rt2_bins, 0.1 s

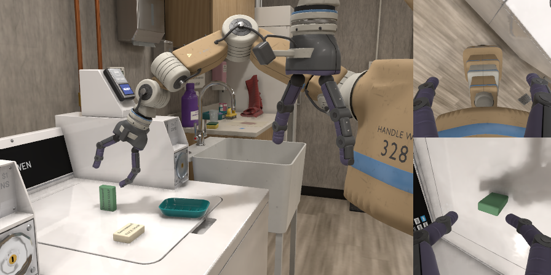R 530 -561 1018, 44 -24 -87, -62 62 -48, 71, tips 0 -44 146, 0 43 146. L 347 -4 1181, 0 0 -100, 0 -100 0, 126, tips 0 75 146, 0 -74 147. Camera 691 425 1286, -40 -90 -18, -92 40 0

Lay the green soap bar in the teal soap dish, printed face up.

0 129 128 117 128 128 128 110 128 128 128 128 128 128 128 128 128 128 128 128 0 128 128 128 128 128 128
